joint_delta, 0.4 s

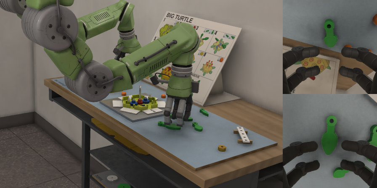R joints 0 -4 28 87 123 145 86, 471 -198 26, 0 0 -100, 80 59 0, 35, tips 18 -26 130, 18 26 131, -18 25 131, -18 -26 131. L joints 10 24 14 67 144 105 66, 649 306 41, 28 10 -96, -33 94 0, 32, tips 18 25 131, 18 -24 130, -18 -24 131, -18 24 131. Torso joints 722. Base. Camera -344 -1142 522, 55 77 -31, 82 -57 5

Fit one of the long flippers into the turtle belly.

R500512459501542444548501t500500500i500500500m500500500r500500500 L500500500500500500500501t500500500i500500500m500501500r500500500 B500500500
